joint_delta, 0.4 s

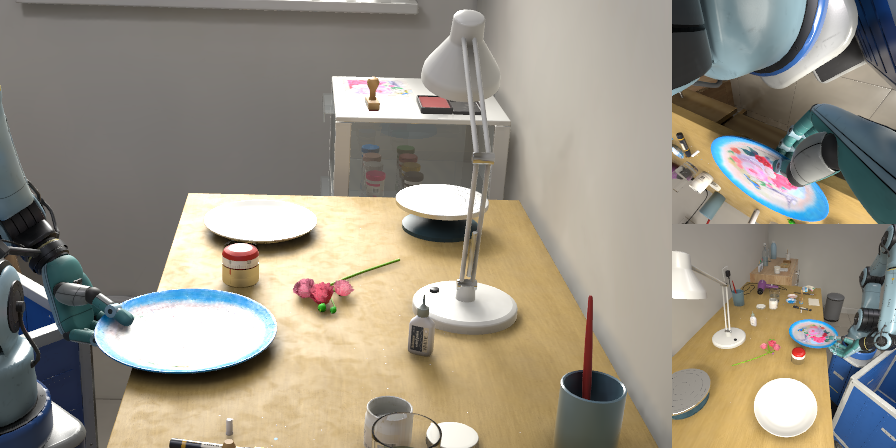R joints -134 -43 68 123 -45 73 -38, 310 211 7, 95 31 -1, 3 -13 -99, 0, tips 18 46 148, 24 64 149, 5 63 148, -15 59 144, -33 62 130. Camera 1479 -583 727, -63 68 -37, 73 69 3

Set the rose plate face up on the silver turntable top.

R503491469511501524478501t503528488i499486494m500494498r500498499l500500500
